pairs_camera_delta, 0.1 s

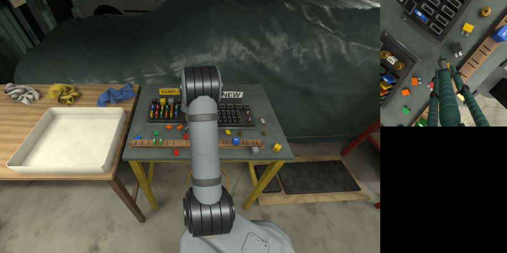R 67 14 924, 19 31 93, 97 7 -22, 35. Base. Head 0 49. Camera 756, 0 -66 -75

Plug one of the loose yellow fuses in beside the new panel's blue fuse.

position x=+0 y=+1 z=-5 rotation rx=+0.0 ry=+6.1 rz=+20.6 grip=-2 | base forward=+0 left=+0 turn_left=+0.0
